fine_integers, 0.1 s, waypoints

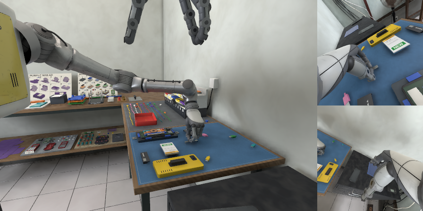R 514 -68 409, 0 0 -100, 100 0 0, 104, tips 9 -10 133, 25 112 135, 7 113 135, -11 113 131. L 661 304 10, -13 -7 -99, -21 98 -4, 0, tips 18 -42 123, 19 -59 124, 7 -47 72, -11 -45 63. Base. Camera 491 -381 364, 4 97 -25, 100 -4 -2
51427,-6810,40880,22209,22215,-45,10370,876,-995,13308,2490,11223,13493,654,11267,13535,-1139,11307,13135,66079,30357,998,3091,-29908,813,0,1817,-4187,12284,1935,-5908,12417,733,-4749,7188,-1117,-4534,6321,0,0,0

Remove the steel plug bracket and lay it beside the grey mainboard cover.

51440,-6827,40872,22208,22214,-27,10370,877,-993,13308,2491,11221,13493,655,11266,13535,-1140,11305,13136,66082,30370,933,3130,-29886,749,159,1716,-3582,12183,1825,-6606,12314,733,-4749,7388,-1117,-4434,6934,61,-62,1
